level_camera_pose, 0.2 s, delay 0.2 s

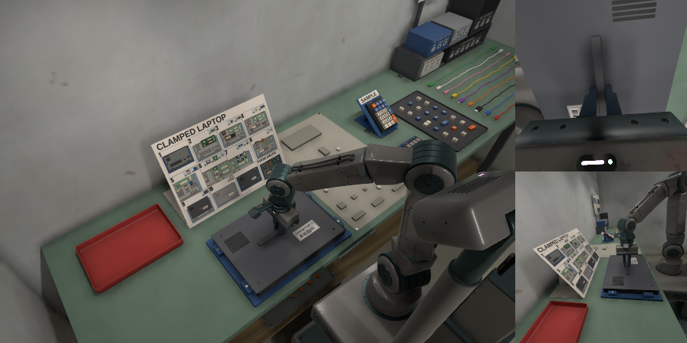R 50 929 627, 0 100 0, -60 0 80, 13. Base. Camera 986, -1 73 68, 100 2 0
R512732407500600500440500580013 B500500500

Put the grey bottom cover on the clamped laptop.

R512732407500600500440500580023
